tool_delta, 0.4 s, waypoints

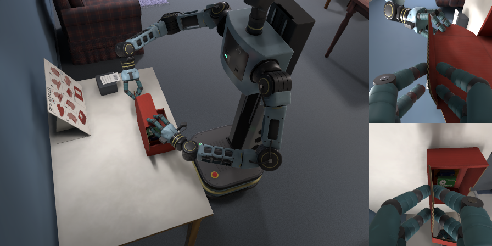R -188 1025 962, 18 84 -51, 95 -3 30, 0, tips 19 -5 131, 19 8 131, -19 8 131, -19 -5 130. L -87 979 777, -73 2 69, 3 100 0, 7, tips 18 15 131, 19 -8 129, -19 -16 131, -19 15 131. Base. Camera 1839, 4 79 62, 100 -5 0

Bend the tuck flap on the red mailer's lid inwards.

R500500499500500500501t500515492i500478487m500479489r500517490 L493485497468500438502t500501500i500498501m500500500r500499499 B500500500
